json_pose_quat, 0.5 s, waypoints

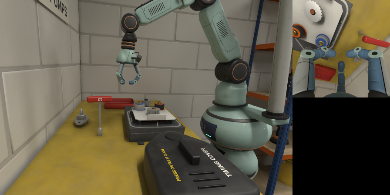R 509 5 1064, 4 -1 -100, 100 -7 4, 28, tips 0 -22 133, 19 11 132, -19 11 132. Base. Camera 555 743 1161, -19 -96 -21, -98 18 5
{"arm": {"position": [0.509, 0.005, 1.064], "rotation": [0.019, 0.731, 0.682, 0.012], "gripper": 0.028, "thumb": [0.000, -0.022, 0.133], "index": [0.019, 0.011, 0.132], "middle": [-0.019, 0.011, 0.132]}, "base": [0.000, 0.000, 0.000]}

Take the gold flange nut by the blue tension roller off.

{"arm": {"position": [0.462, -0.024, 1.063], "rotation": [0.010, 0.918, 0.396, 0.012], "middle": [-0.019, 0.011, 0.133]}}
